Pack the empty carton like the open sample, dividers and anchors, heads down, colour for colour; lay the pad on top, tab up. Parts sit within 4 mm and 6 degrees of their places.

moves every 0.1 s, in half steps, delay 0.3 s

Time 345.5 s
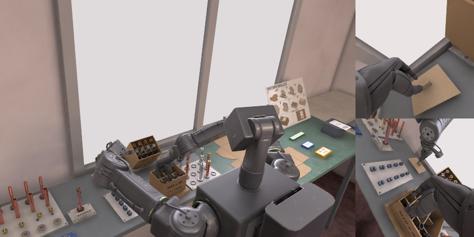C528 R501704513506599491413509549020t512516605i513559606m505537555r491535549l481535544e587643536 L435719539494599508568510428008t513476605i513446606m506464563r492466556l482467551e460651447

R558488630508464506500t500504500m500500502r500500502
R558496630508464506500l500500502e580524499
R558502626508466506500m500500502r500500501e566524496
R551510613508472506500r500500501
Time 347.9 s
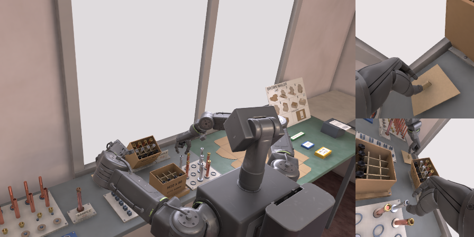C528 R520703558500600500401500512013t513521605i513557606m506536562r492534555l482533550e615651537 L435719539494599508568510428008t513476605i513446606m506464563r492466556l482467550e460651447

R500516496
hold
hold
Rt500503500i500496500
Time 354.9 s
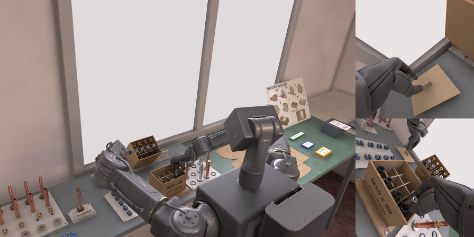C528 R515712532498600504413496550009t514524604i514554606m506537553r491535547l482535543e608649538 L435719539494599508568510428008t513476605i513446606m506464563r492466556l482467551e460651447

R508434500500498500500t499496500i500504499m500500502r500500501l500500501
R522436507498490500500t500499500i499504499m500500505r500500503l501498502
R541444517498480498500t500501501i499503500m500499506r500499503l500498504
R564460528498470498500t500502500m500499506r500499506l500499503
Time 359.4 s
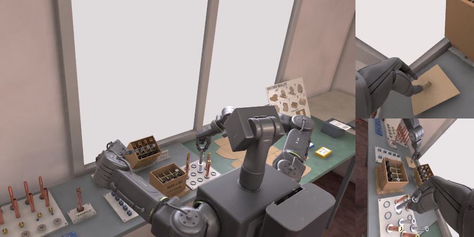C528 R540686543500600500401500516003t513528605i513548606m505537555r492533550l482533545e638645529 L435718539494599508568510428008t513476605i513446606m506464563r492466556l482467550e460651447

R380504426500528502500e363450518
R380506426500528502500
R386504431502528502500r500501499l500501500
R400504438500524502500
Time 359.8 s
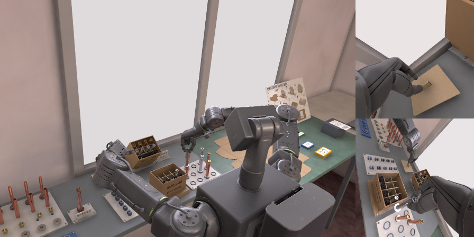C528 R522683533501600500405501531003t513528605i513548606m505538553r492534548l482534543e621637533 L435719539494599508568510428008t513476605i513446606m506464563r492466556l482467550e460651448

R419502449500520502500
R442502464500514502500
R463500476
R479500485502506502500
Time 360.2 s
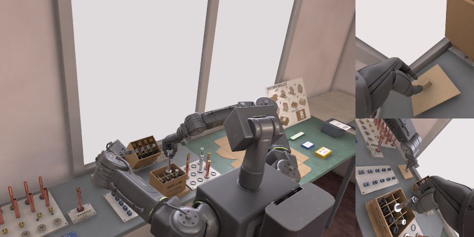C528 R503684522501600500411501545003t513528605i513548606m505537553r492535547l482535543e599630534 L435719539494599508568510428008t513476605i513446606m506464563r492466556l482467550e460651447

R491498491
R496498496
hold
R500498498
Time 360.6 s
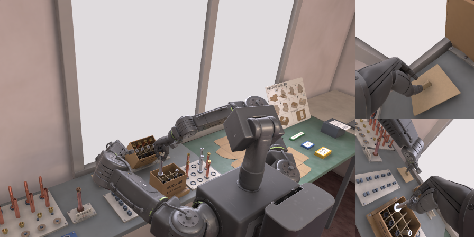C528 R497685518500600500413500550003t513528605i513548606m505537553r492535547l482535543e588629533 L435719539494599508568510428008t513476605i513446606m506464563r492466556l482467550e460651447

hold
hold
R502510500
R502522500e496508502
R500538500e490514503
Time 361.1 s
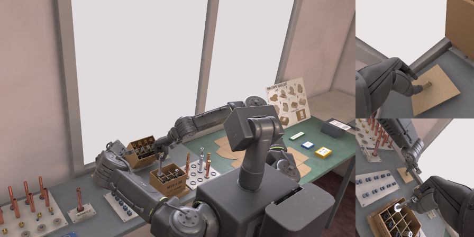C528 R496685518500600500413500550003t513528605i513548606m505537553r492535547l482535543e587629532 L435719539494599508568510428008t513476605i513446606m506464563r492466556l482467550e460651447

R498546496
R496548496
R498542496
R500534498
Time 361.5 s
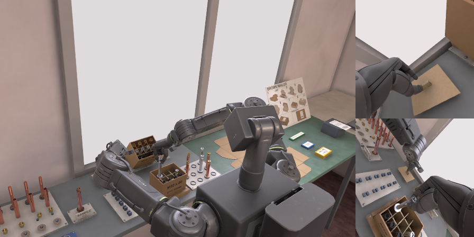C528 R496689518500600500413500550003t513528605i513548606m505537553r492535547l482535543e587630533 L435719539494599508568510428008t513476605i513446606m506464563r492466556l482467550e460651447

R502524498
R502514496
hold
hold
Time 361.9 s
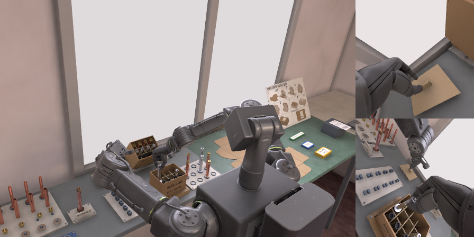C528 R496696518500600500413500550003t513528605i513548606m505537553r492535547l482535543e585634534 L435719539494599508568510428008t513476605i513446606m506464563r492466556l482467550e460651447

hold
R502510498
R504524498
R506546498502500502500
R508560498502500504500t502511497r499501500e498534508
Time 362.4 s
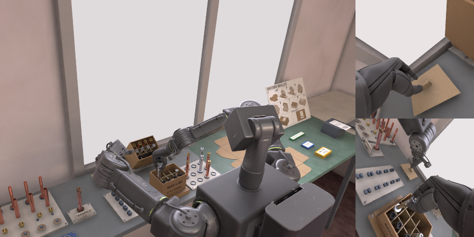C528 R496697518500600501413500550003t513528605i513548606m505537553r492535547l482535543e585635534 L435719539494599508568510428008t513476605i513446606m506464563r492466556l482467550e460651447

R508564498e498536508
R504556498e494532506
R502540500e494526504
R500528498t501508497i501492497e492520502
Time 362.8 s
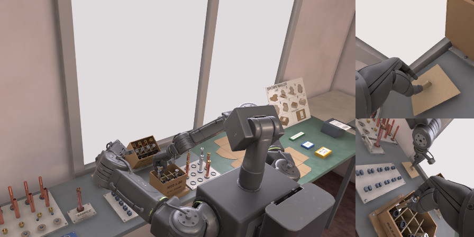C528 R496703518499600501413499550003t513528605i513548606m505537553r492535547l482535543e584639535 L435719539494599508568510428008t513476605i513446606m506464563r492466556l482467551e460651447

R502514498t500503499i500497499e494510500
Rt500499500i500501500
Rt500499500i500501500
Rt500498500i500502500
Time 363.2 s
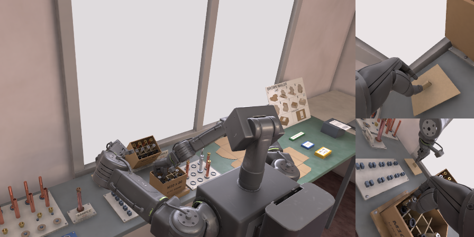C528 R497712518498600501413498550003t514528605i513549606m505537553r491536547l482535543e583643535 L435719539494599508568510428008t513476605i513446606m506464563r492466556l482467550e460651447

Rt500498500i500502500
Rt500496500i500504500
Ri500505500
Rt500498500
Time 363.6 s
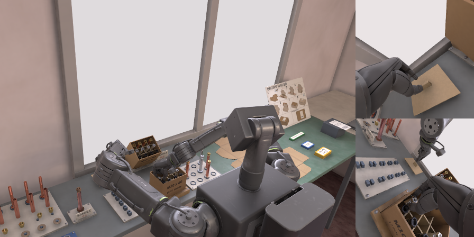C528 R497712518498600501413498550006t514525605i513550606m505537553r491536547l482535543e583643535 L435719539494599508568510428008t513476605i513446606m506464563r492466556l482467550e460651447

Ri499504500
R500496498
R500486498
R500470498
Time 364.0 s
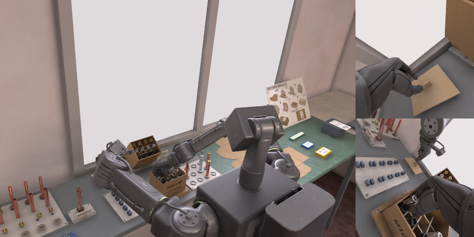C528 R497712518498600501413498550011t513522605i513554605m505537553r491536547l482535543e583643535 L435719539494599508568510428008t513476605i513446606m506464563r492466556l482467550e460651447

R500452498
R502438500500498500500t500498500i500504500m500500502r500500501l500500501
R515438513500494500500t499499500i500502500m500499504r500499504l500500503
R532446528500486500500m500500503r500499503l501498504
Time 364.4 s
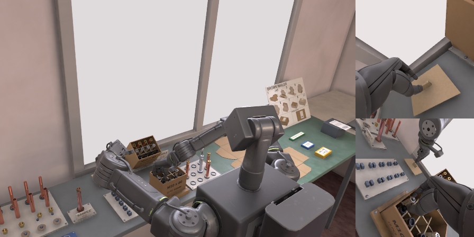C528 R497710518498600501413498550012t513522605i512556606m505537553r491536547l482535543e584642535 L435719539494600508568510428008t513476605i513446606m506464563r492466556l482467550e460651447

R555460551500478498500i500499500m500499504r500499505l500499502e584482507
R574470571500470498500m500498504l501498503e606490507
R587482584500466498500r500499504e616502503
R593490588500464498500i500499500m500500502r500500502l501499502e616514499
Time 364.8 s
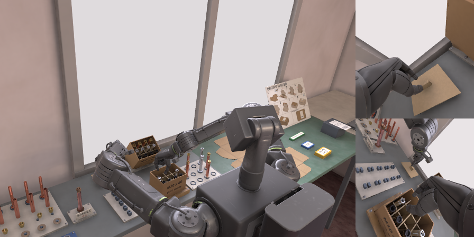C528 R499700521498600501411498546014t513521605i512559606m505537557r491535551l482534546e589638535 L435719539494599508568510428008t513476605i513446606m506464563r492466556l482467550e460651447

R591498586500464498500l500500501e605522494
R587504582500468498500m500501501r500500501l500500501
R576512571500474498500m500501501
R563516558500480498500m500501501
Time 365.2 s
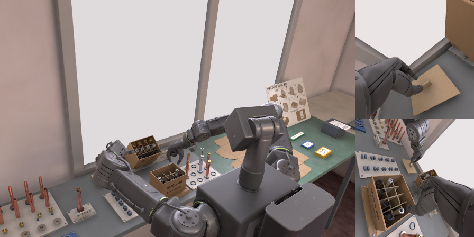C528 R513698534499600500404499528013t513521605i512558606m505535560r491534555l482532549e607637536 L435719539494599508568510428008t513476605i513446606m506464563r492466556l482467550e460651447

R546518541m500501501
R528516526m500501501
R515510511
hold
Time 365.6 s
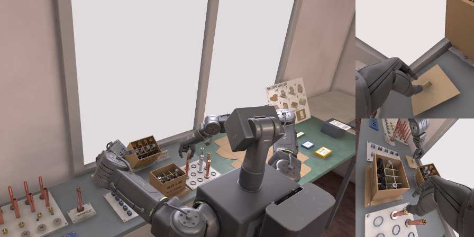C528 R526700546500600500401500514013t513521605i512558606m505536561r491534556l482532550e621642535 L435719539494599508568510428008t513476605i513446606m506464563r492466556l482467550e460651447

hold
hold
R500510498
R500524498
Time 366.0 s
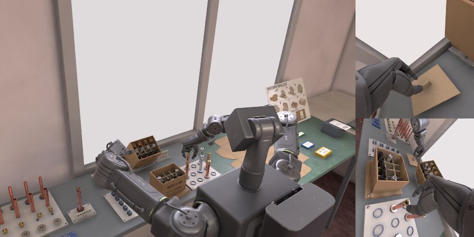C528 R529701549500600500401500512013t513521605i512558606m505537562r491534556l482532550e624644534 L435719539494599508568510428008t513476605i513446606m506464563r492466556l482467550e460651447

R500538498
R500544496
R500538496
R500530496e490504503
hold
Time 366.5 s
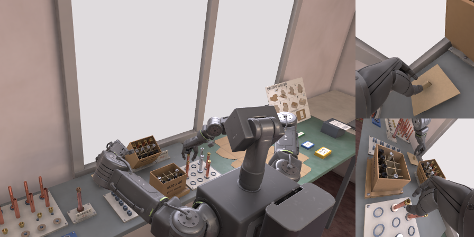C528 R529705549500600500401500512013t513521605i512558606m505537562r491534556l482532550e624646535 L435719539494599508568510428008t513476605i513446606m506464563r492466556l482467550e460651447

hold
hold
Rt500503500i500496500
Rt500506500i500494500
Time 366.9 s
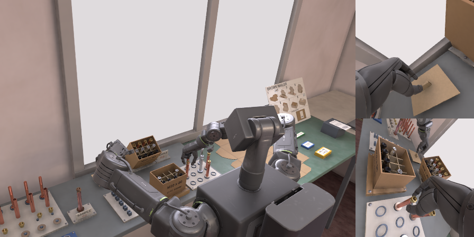C528 R528710549500600500401500512013t513521605i512558606m505537562r491534556l482532550e623647535 L435719539494599508568510428008t513476605i513446606m506464563r492466556l482467550e460651447

Ri501494500
Rt500505500i501493500
Rt500505500i501494500
Rt500503500i500496500
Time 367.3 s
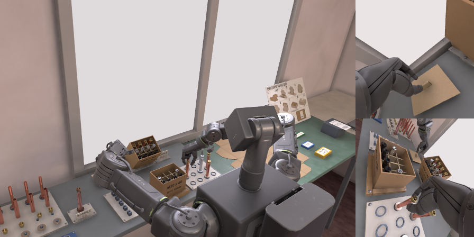C528 R529711549500600500401500512008t513525605i513553606m505537562r491534556l482532550e623647535 L435719539494599508568510428008t513476605i513446606m506464563r492466556l482467550e460651447

Rt501505498i501494498r500500499
Rt501509497i502490496m500500497r500500497l501501498
R500498498t501511496i502489495
R500484498t501512496i502489496l501500498
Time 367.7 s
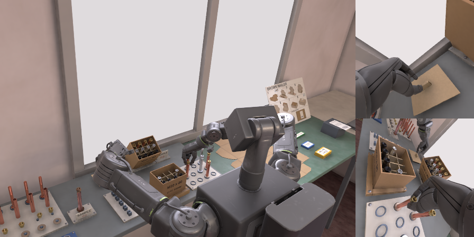C528 R528710549500600500401500512004t512527605i513550607m505537562r491534556l482532550e623647535 L435719539494599508568510428008t513476605i513446606m506464563r492466556l482467551e460651447

R500466498m500500497r500500498l500500498
R500434496t501511497r500500498
R498406496500498500500m500500497r500500498l500500498
R492386494500494500500
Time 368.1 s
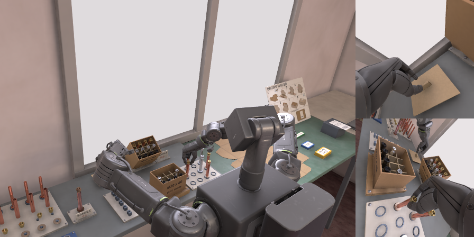C528 R528710549500600500401500512002t513528604i514549606m505537559r491534553l482533548e623647535 L435719539494600508568510428008t513476605i513446606m506464563r492466556l482467550e460651447

R485386487500490500500m500500498r500500498l501501498e486462497
R469406478500480500500e468464502
R456432469500472498500t502511497m500500498r500501498l500501498
R442462464500464500500
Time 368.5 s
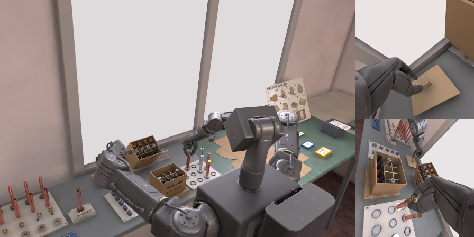C528 R528695549500600500401500511002t512528605i514549606m505537556r492534551l482533545e624643534 L435719539494599508568510428008t513476605i513446606m506464563r492466556l482467550e460651447

R434484460500460500500
R436498462500460500500m500501499r500501499l500501499
R446504465500464500500
R462504474500474500500
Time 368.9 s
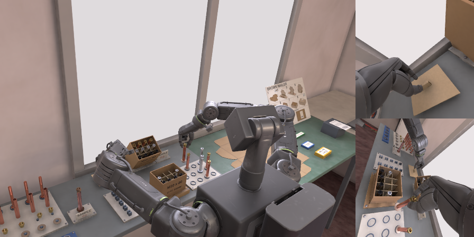C528 R521684544501600500400501495002t513528605i514549606m506537554r492535548l482534543e618638535 L435719539494599508568510428008t513476605i513446606m506464563r492466556l482467550e460651448

R475502480500482502500
R485500487
R493500492
R496500496500498500500
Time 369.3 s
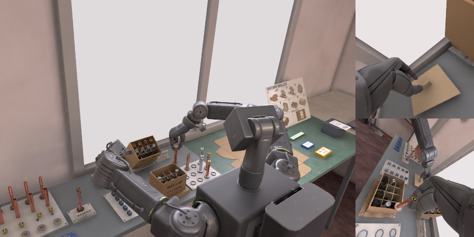C528 R512685539501600500403501476003t513528605i514549606m505538553r492535548l482535543e608639537 L435719539494600508568510428008t513476605i513446606m506464563r492466556l482467551e460651447

hold
hold
Rt503511496r500501499
hold
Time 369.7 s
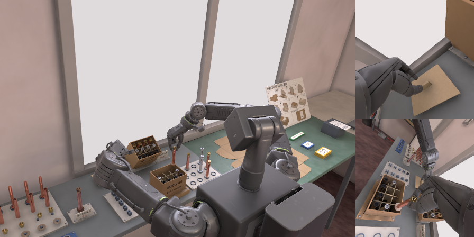C528 R510685538500600500404500472003t513528605i514549606m505538553r492535548l482535543e606640537 L435719539494599508568510428008t513476605i513446606m506464563r492466556l482467550e460651447

hold
R500510498
R500524498e494506502
R500538502e492514503
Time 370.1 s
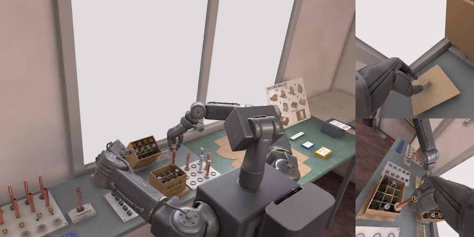C528 R510685538500600500404500472003t514529604i514549606m505538553r492536547l482535543e605640537 L435719539494599508568510428008t513476605i513446606m506464563r492466556l482467550e460651447

R502546504e492516503
R502544504
R502540502
R502530500
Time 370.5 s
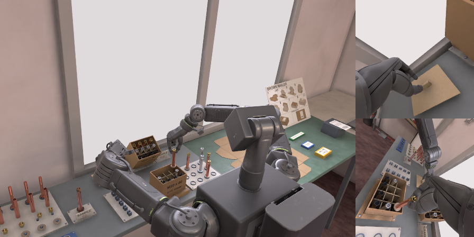C528 R510689539500600500404500472002t514529604i514549606m505538553r492536547l482535542e605641537 L435719539494599508568510428008t513476605i513446606m506464563r492466556l482467550e460651447

R502524498
hold
hold
R500500498
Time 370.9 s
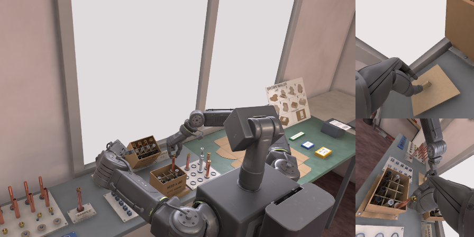C528 R510696539501600500404500472002t514529604i514549606m505538553r492536547l482535542e605644538 L435719539494599508568510428008t513476605i513446606m506464563r492466556l482467550e460651447

hold
hold
R498508494504500496500
R497520492506500492500
R491538485513500487500
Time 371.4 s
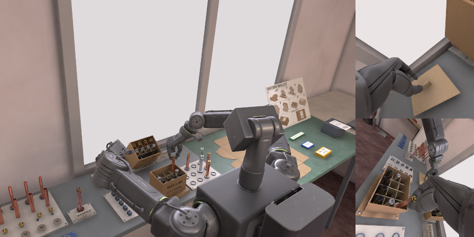C528 R510698539500600500404500472002t514529604i514549606m505538553r492536547l482535542e605645538 L435719539494599508568510428008t513476605i513446606m506464563r492466556l482467550e460651447

R487552483515500483500
R487558485513500487500
R493558490509500491500e468508500
R498546494e480510501
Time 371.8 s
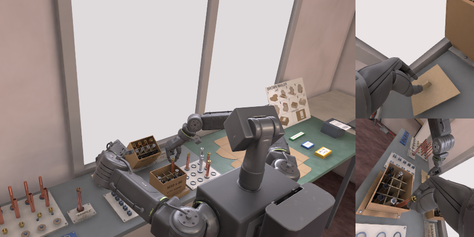C528 R510702539505600504404506472002t514529604i514549606m505538553r492536547l482535542e603644538 L435719539494599508568510428008t513476605i513446606m506464563r492466556l482467550e460651447

R502532496t501508498i501491497
R502516498t500503499i500497499
Rt500499500i500501500
Rt500499500i500501500
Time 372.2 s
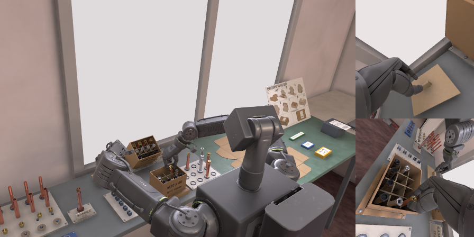C528 R508711537511599509405513473003t514529604i514549606m505538553r492536547l482535542e597645538 L435719539494599508568510428008t513476605i513446606m506464563r492466556l482467550e460651447

Rt500498500i500502500
Rt500498500i500502500
Rt500497500i500503500
Rt500496500
